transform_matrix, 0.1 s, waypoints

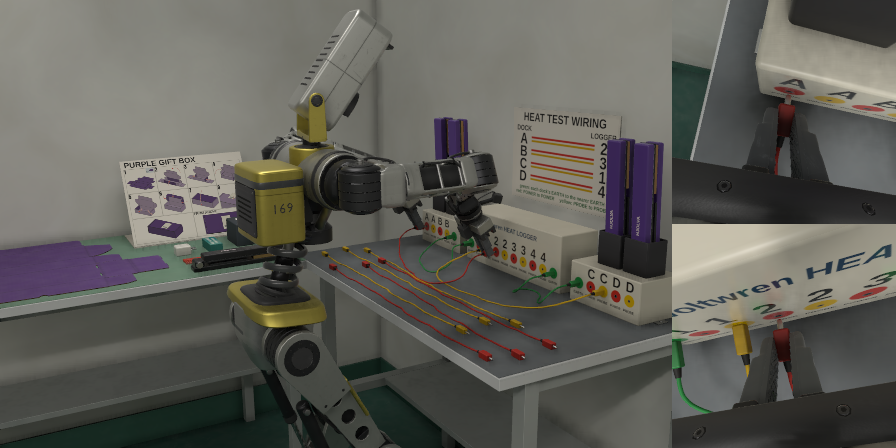R 578 61 860, 50 8 -86, 0 -100 -10, 13. L 578 416 860, 50 0 -87, 0 -100 0, 13. Base. Camera -602 -1491 1401, 41 88 -23, 90 -43 -3
right matrix: 0.866 -0.001 0.500 0.578 -0.050 -0.995 0.085 0.061 0.497 -0.098 -0.862 0.860; gripper: 0.013
left matrix: 0.865 -0.001 0.501 0.578 -0.002 -1.000 0.002 0.416 0.501 -0.003 -0.865 0.860; gripper: 0.013
base: 0.000 0.000 0.000

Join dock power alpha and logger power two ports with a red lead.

right matrix: 0.865 -0.004 0.502 0.590 -0.054 -0.995 0.085 0.061 0.499 -0.101 -0.861 0.859; gripper: 0.000
left matrix: 0.864 0.009 0.503 0.589 0.005 -1.000 0.010 0.415 0.503 -0.006 -0.864 0.860; gripper: 0.000
